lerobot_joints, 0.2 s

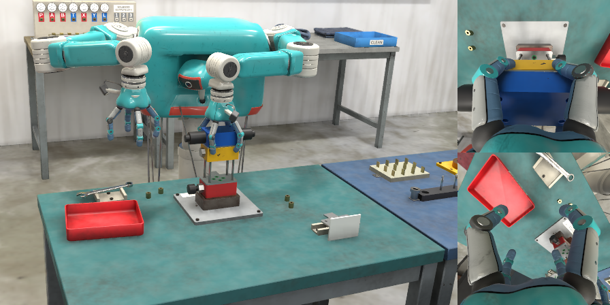R joints 77 56 -59 93 -89 100 132, 495 -253 220, -1 -1 -100, -18 98 0, 103, tips 0 -58 123, 58 0 123, 0 58 123, -58 0 123. L joints 92 16 -72 67 -90 91 35, 486 -22 181, 0 1 -100, 82 -57 0, 76, tips 0 45 123, 45 0 123, 0 -44 123, -44 0 123. Torso joints 471. Base. Camera 1971 -357 707, -92 22 -34, 22 97 5
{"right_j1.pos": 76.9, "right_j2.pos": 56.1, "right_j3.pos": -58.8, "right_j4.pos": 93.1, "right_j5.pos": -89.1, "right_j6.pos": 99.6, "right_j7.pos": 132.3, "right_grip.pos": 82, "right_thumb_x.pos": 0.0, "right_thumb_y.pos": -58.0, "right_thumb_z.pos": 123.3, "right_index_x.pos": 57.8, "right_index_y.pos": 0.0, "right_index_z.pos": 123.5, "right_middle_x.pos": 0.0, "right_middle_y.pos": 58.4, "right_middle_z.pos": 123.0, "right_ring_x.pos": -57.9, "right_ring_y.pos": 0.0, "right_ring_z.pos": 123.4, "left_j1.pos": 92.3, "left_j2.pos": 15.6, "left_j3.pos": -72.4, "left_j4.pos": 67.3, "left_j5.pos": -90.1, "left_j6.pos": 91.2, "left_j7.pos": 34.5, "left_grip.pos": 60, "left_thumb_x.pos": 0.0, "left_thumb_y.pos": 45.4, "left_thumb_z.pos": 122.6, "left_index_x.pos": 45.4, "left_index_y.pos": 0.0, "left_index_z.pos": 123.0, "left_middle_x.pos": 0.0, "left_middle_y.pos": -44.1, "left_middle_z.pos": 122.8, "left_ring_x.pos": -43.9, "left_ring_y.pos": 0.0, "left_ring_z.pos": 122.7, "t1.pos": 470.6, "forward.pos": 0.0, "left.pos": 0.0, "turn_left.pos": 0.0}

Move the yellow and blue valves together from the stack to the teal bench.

{"right_j1.pos": 76.9, "right_j2.pos": 56.2, "right_j3.pos": -58.8, "right_j4.pos": 93.3, "right_j5.pos": -89.1, "right_j6.pos": 99.6, "right_j7.pos": 132.6, "right_grip.pos": 82, "right_thumb_x.pos": 0.0, "right_thumb_y.pos": -58.2, "right_thumb_z.pos": 123.3, "right_index_x.pos": 58.0, "right_index_y.pos": 0.0, "right_index_z.pos": 123.2, "right_middle_x.pos": 0.0, "right_middle_y.pos": 59.0, "right_middle_z.pos": 123.4, "right_ring_x.pos": -58.2, "right_ring_y.pos": 0.0, "right_ring_z.pos": 123.4, "left_j1.pos": 95.3, "left_j2.pos": 17.8, "left_j3.pos": -70.2, "left_j4.pos": 68.9, "left_j5.pos": -87.6, "left_j6.pos": 94.3, "left_j7.pos": 35.1, "left_grip.pos": 49, "left_thumb_x.pos": 0.0, "left_thumb_y.pos": 9.4, "left_thumb_z.pos": 110.0, "left_index_x.pos": -5.4, "left_index_y.pos": 0.0, "left_index_z.pos": 99.0, "left_middle_x.pos": 0.0, "left_middle_y.pos": 7.1, "left_middle_z.pos": 97.0, "left_ring_x.pos": 7.2, "left_ring_y.pos": 0.0, "left_ring_z.pos": 96.9, "t1.pos": 471.0, "forward.pos": 0.0, "left.pos": 0.0, "turn_left.pos": 0.0}
